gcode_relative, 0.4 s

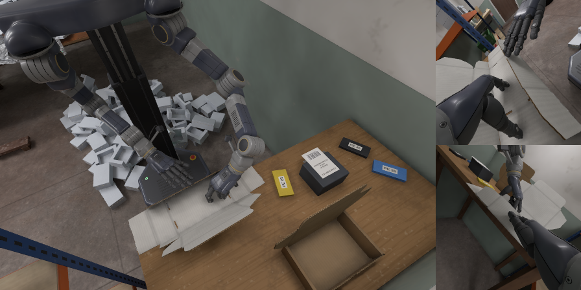R 399 18 844, 33 15 -93, 84 41 36, 28, tips 56 104 74, 26 140 101, 4 154 102, -17 146 96, -40 124 84. L 552 148 854, 5 -3 -100, -4 100 -3, 96, tips 12 12 122, 23 -101 126, 4 -99 124, -10 -40 64, -21 -39 58. Base. Camera 913 18 1643, -57 22 -79, 45 89 -8

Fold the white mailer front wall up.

T1 G91 G1 X-37.7 Y-10.8 Z-0.6 A0.2 B0.1 C5.8 S28.1
T1 M100 (middle) 1.0 4.0 -3.4
T1 M100 (ring) -0.5 -0.1 0.9
T1 M100 (little) 0.0 -1.4 -0.2
T2 G91 G1 X0.0 Y0.0 Z0.0 A0.0 B0.0 C0.0 S94.5
